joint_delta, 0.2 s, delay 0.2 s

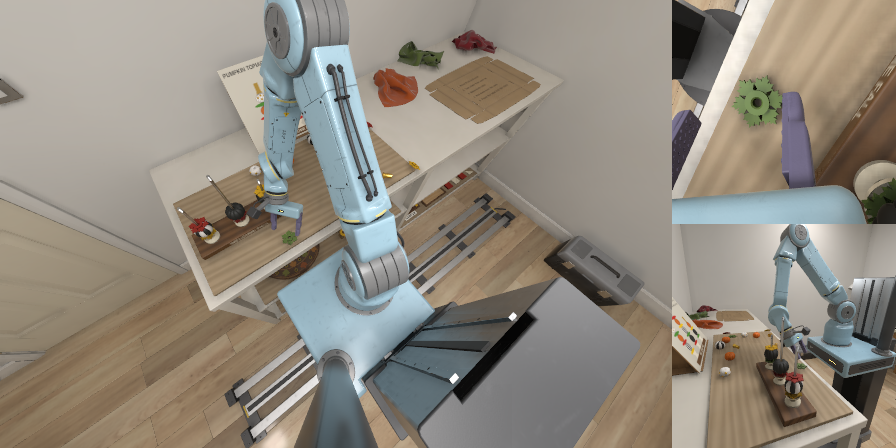R joints 13 38 22 134 19 37 22, 357 115 81, -34 43 -84, 78 63 1, 66. Torso joints 555. Camera -8 147 703, 37 -27 -89, -58 -81 0

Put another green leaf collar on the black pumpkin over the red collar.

R499514499500507484499500
